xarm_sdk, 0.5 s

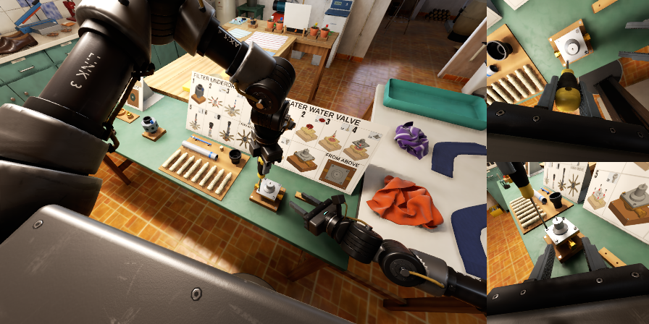R 448 -65 132, 55 72 -42, 79 -61 0, 46. L 479 78 230, 0 0 -100, -76 -65 0, 33. Base. Camera 120 24 706, 58 20 -79, 32 -95 0
right.set_servo_cartesian([448.1, -64.6, 132.2, -179.7, -64.9, 52.0])
right.set_gripper_position(359)
left.set_servo_cartesian([479.0, 78.0, 230.0, 179.9, -0.2, -49.8])
left.set_gripper_position(253)
base.move(0.0, 0.0, 0.0)

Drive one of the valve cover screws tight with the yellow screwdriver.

right.set_servo_cartesian([448.8, -64.6, 132.1, -179.7, -64.8, 51.9])
left.set_servo_cartesian([478.4, 78.7, 227.8, 179.8, -0.3, -71.3])
left.set_gripper_position(2)
